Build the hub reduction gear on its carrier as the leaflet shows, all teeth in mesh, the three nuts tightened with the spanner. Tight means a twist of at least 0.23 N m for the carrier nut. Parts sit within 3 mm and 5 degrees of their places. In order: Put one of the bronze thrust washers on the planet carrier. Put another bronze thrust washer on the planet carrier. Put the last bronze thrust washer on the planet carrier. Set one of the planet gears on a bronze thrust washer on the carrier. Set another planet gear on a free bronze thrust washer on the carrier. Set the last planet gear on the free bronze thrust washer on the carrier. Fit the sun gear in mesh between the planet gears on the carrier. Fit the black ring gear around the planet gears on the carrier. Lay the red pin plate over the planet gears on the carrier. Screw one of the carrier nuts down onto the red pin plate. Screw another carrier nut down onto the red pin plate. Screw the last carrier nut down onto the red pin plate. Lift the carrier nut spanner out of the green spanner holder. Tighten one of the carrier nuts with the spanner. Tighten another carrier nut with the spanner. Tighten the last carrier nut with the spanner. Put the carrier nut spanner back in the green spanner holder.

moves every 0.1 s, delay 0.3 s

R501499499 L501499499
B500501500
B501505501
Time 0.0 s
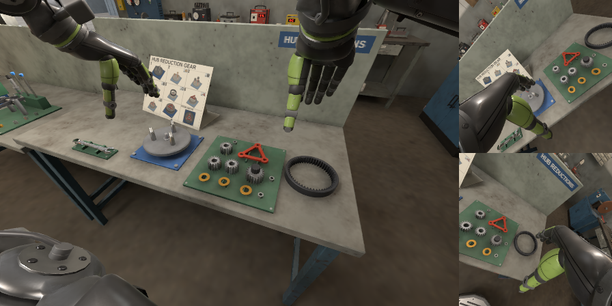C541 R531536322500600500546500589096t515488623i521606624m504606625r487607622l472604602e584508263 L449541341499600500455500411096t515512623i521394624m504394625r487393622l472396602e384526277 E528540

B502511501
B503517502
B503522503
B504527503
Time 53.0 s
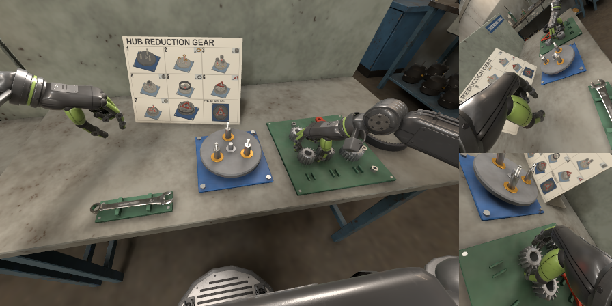C550 R564610342500600500427500569051t515514624i524580626m506579625r490540566l479539560e629555269 L427575331515599509415517450017t515476624i515431625m506456575r490460566l478461560e377568256 E491550

Rt501515498i499493499m500493498r500500497l501500497
Rt501521496i499490498m500490497
Rr500500497
Rt502520496i499489498m500488497r500500497l501500497
hold
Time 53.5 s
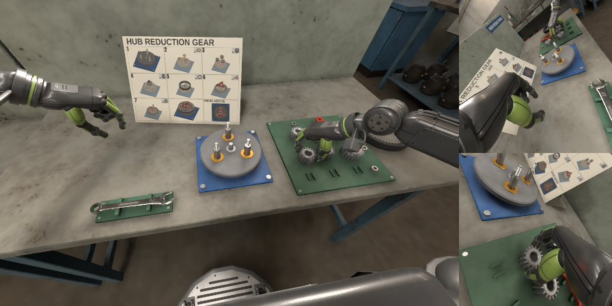C550 R564610342500600500427500569045t515517624i524577625m506577625r490540565l479539558e629555268 L427575331515599509415517450017t515476624i515431625m506456575r490460566l478461560e377568256 E491550

Rr500500497
Rr500500497l500500498
R500497499
R500491499r500501497l500500498
R500482500
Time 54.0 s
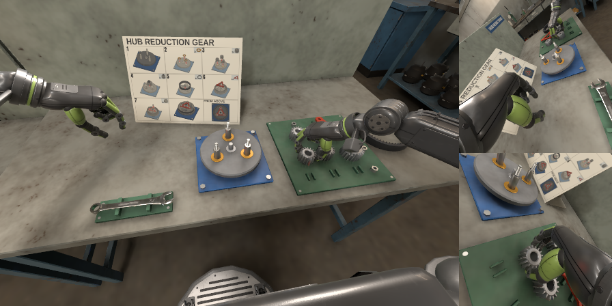C550 R564610342500600500427500569043t515518624i525576625m505576625r490540561l479539555e629555268 L427575331515599509415517450017t515476624i515431625m506456575r490460566l478461560e377568256 E491550

R499468500
R498458499i498492499r499501499l500501499
R490456498
R479461497e494497517
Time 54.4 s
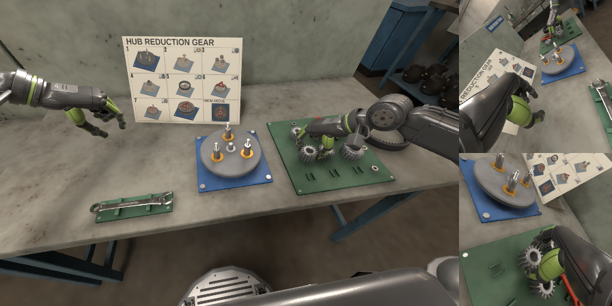C550 R564606342500600499427500569043t516518624i525575625m505576625r491541558l479539553e629554268 L427575331515599509415517450017t515476624i515431625m506456575r490460566l478461560e377568256 E491550

R462470496t501520496r500501499l500501499
R447479496
R439485495
R439487494
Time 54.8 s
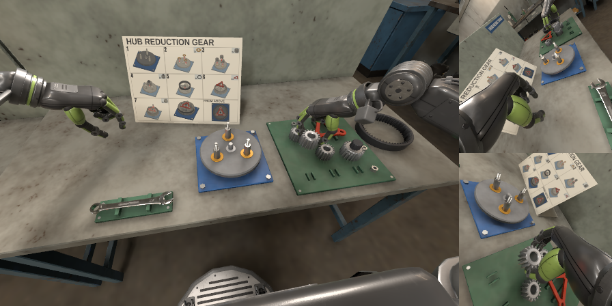C550 R559591342500600500428500569043t516518624i524575625m505576625r490541557l478540552e628553272 L427575331515599509415517450017t515476624i515431625m506456575r490460566l478461560e377568256 E491550

R439488494
R439489494
R438489494
R439490494e450495539
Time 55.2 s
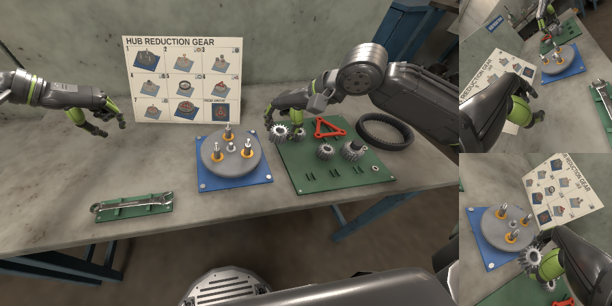C550 R532583339500600499428500569043t516518624i524575625m505576625r490542556l478541551e618556289 L427575331515599508415517450017t515476624i515431625m506456575r490460566l478461560e377568256 E491550

R443492494e452493532
R451496495e457496524
R464503496
R479510497
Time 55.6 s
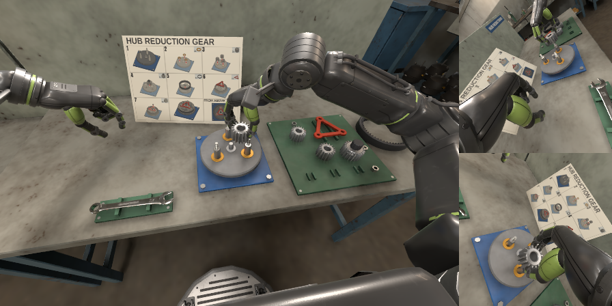C550 R505579337500600499427500569043t516518624i524575625m505576625r490542556l478541551e598555308 L427575331515599509415517450017t515476624i515431625m506456575r490460566l478461560e378567256 E491550

R492508498
R499501499
hold
hold
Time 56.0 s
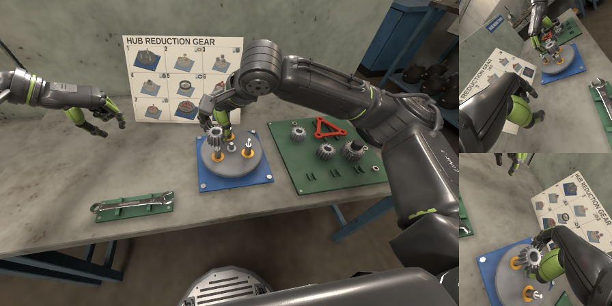C550 R492582336500600500427500569043t516518624i524575625m505576625r490542556l478541551e583555315 L427575331515598509415517450017t515476624i515431625m506456575r490460566l478461560e378567256 E491550

R501498499
hold
R502499499t500520496i498491498m501489497r500501500l500501500
R503499499
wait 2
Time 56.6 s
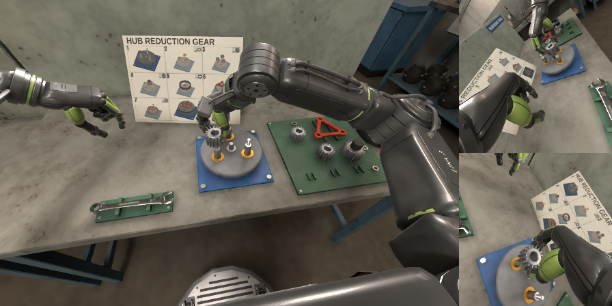C550 R491583336500600500427500569043t516518624i524575625m505576625r490542556l478541551e583556315 L427575331515598509415517450017t515476624i515431625m506456575r490460566l478461560e378567256 E491550

hold
R501500500
R502503500
R502511500
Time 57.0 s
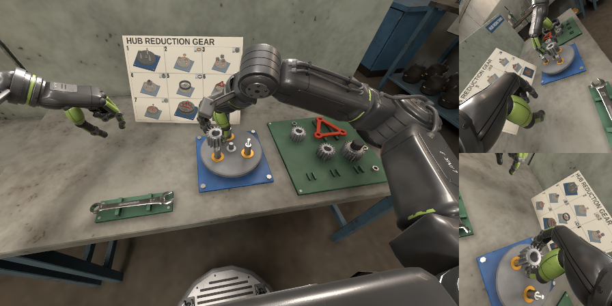C550 R491583336500600500427500569043t515518624i524575625m506577625r490543556l478542551e583556315 L427575331515598509415517450017t515476624i515431625m506456575r490460566l478461560e378567256 E491550

R501516499
R501514499
R501507499
R501504498
